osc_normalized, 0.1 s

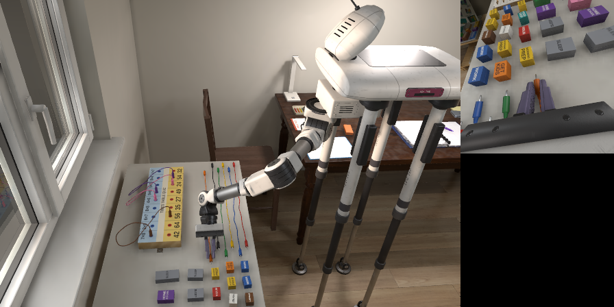R 707 332 777, -1 78 -62, 100 1 -1, 11. Base. Camera 735 1275 1907, -8 -82 -56, -100 8 2

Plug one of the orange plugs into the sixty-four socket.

[0.008, -0.004, 0.053, -0.013, -0.001, 0.015, 0.99, 0.000, 0.000, 0.000]
